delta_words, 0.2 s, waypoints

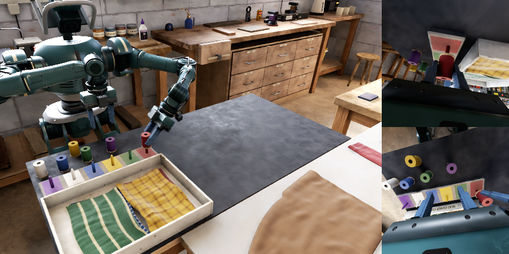R -307 495 886, -1 100 0, 80 0 59, 58. L -155 569 890, -56 76 -32, 50 1 -87, 35. Base. Camera 651, 1 50 87, 100 -2 0

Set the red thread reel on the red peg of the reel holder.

R right 0 L right 1 down 6 near 1 tipaway 0 close 7 B500500500
